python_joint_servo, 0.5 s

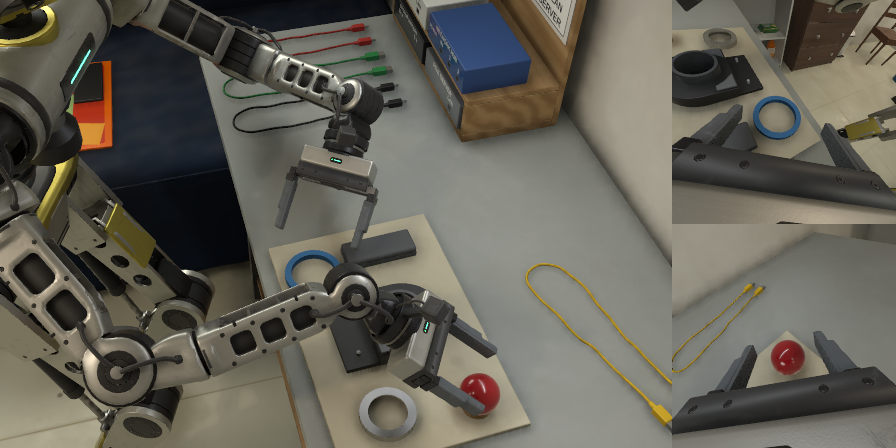R joints 50 29 -44 77 13 -56 -134, 692 -253 80, 83 -11 -54, -14 -99 0, 80. L joints 43 21 -43 87 -88 76 -60, 442 -24 65, -16 -82 -55, -98 20 0, 110. Torso joints 359. Base. Camera 603 -904 1055, -10 67 -74, 99 16 1
right.servo_j([0.868, 0.510, -0.771, 1.339, 0.226, -0.981, -2.346])
right.gripper.move(0.080)
left.servo_j([0.744, 0.369, -0.754, 1.518, -1.536, 1.333, -1.049])
left.gripper.move(0.110)
torso.move(0.359)
base.move(0.000, 0.000, 0.000)

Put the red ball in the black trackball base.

right.servo_j([0.846, 0.501, -0.780, 1.309, 0.201, -0.938, -2.328])
